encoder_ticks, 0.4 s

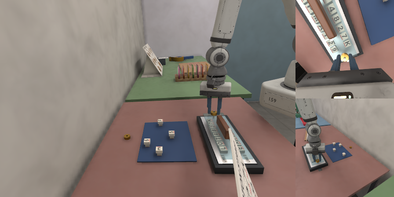R joints 25 29 141 0 10 108, 359 -141 61, 0 0 -100, 72 -70 0, 25. Torso joints 540. Base. Camera 801 394 397, -27 -89 -37, -94 32 -9
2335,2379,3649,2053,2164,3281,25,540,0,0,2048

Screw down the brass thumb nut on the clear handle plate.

2335,2377,3649,2053,2165,3822,35,540,0,0,2048
